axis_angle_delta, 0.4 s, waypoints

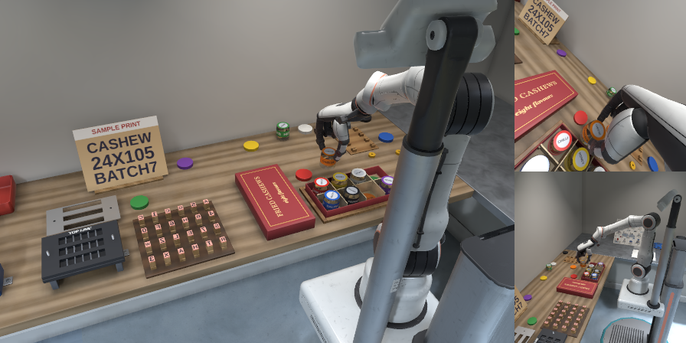R 532 -75 141, 2 -1 -100, 97 23 1, 27, tips 21 33 177, 22 99 178, 9 64 89, -14 61 80, -31 59 72. Camera -435 537 914, 74 -29 -61, -35 -93 1

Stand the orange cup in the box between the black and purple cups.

position: -10.6 -8.6 -1.2; rotation: -0.01 0.04 1.00 16.2; gripper: 1.2; thumb: 0.1 1.0 -0.2; index: 0.1 -1.0 -0.2; middle: 0.0 -0.1 0.1; ring: 0.0 0.0 0.0; little: 0.1 0.0 0.0
